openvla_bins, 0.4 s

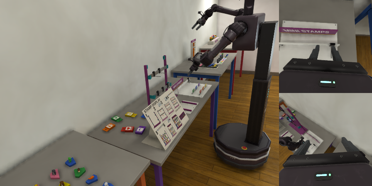R 621 -723 2079, -66 71 23, -13 -41 90, 110. L 549 -209 2037, -32 68 66, 60 -40 69, 42. Base. Camera 800, -11 -91 -39

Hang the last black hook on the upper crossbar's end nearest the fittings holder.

128 128 128 128 128 128 255 140 146 168 127 114 133 96 128 128 128
